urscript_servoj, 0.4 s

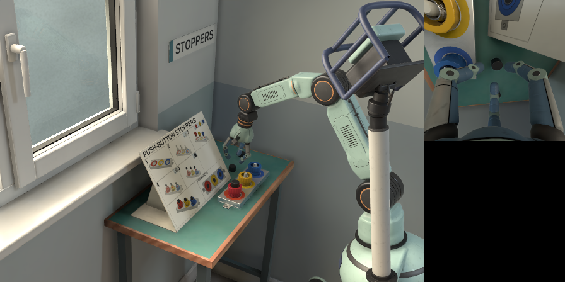R joints 11 19 91 4 49 9, 541 -101 76, 17 -2 -99, 92 -36 16, 43, tips 0 -30 146, 26 15 147, -26 15 147. Torso joints 106. Base. Camera -207 1464 997, 43 -78 -44, -86 -50 5
servoj([0.1923, 0.3247, 1.5802, 0.0631, 0.8557, 0.1492])
rq_move(177)
set_thumb([0.000, -0.030, 0.146])
set_index([0.026, 0.015, 0.147])
set_middle([-0.026, 0.015, 0.147])
set_torso([0.106])
set_base([0.000, 0.000, 0.0000])

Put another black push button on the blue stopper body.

servoj([0.1995, 0.5026, 1.3196, 0.0424, 1.1030, 0.1412])
rq_move(176)
set_base([0.000, 0.000, -0.0001])
